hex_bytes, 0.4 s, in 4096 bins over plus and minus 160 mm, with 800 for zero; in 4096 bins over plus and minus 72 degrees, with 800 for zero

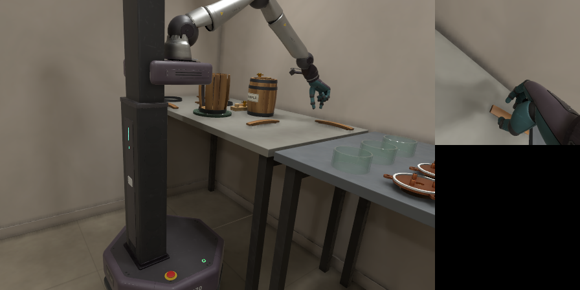R 501 192 1363, 8 98 -16, 85 2 52, 21, tips 15 22 124, 15 72 125, 6 43 74, -10 40 66, -21 39 60. Base. Camera 1073, 2 29 96, 100 -6 0

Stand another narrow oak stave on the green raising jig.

7FC82E9127F17F57CBCA0800800800800800800800800800800800800800800800800800800
